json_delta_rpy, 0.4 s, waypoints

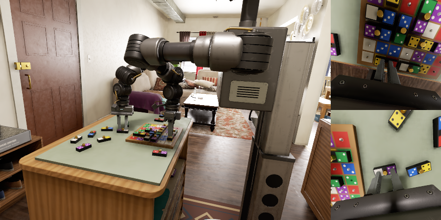R 612 -67 43, 0 0 -100, 98 20 0, 25. L 337 -31 58, 0 0 -100, -3 -100 0, 9. Base. Camera 179 870 413, 20 -95 -25, -97 -22 5

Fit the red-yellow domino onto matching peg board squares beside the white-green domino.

{"right": {"position": {"x": -1.0, "y": 0.9, "z": -2.8}, "rotation": {"roll": 0.0, "pitch": -0.1, "yaw": 0.0}, "grip": 0.03}, "left": {"position": {"x": -0.7, "y": 0.0, "z": -3.4}, "rotation": {"roll": -0.1, "pitch": -0.1, "yaw": -0.9}, "grip": 0.21}, "base": {"forward": -0.1, "left": 0.0, "turn_left": 0.0}}
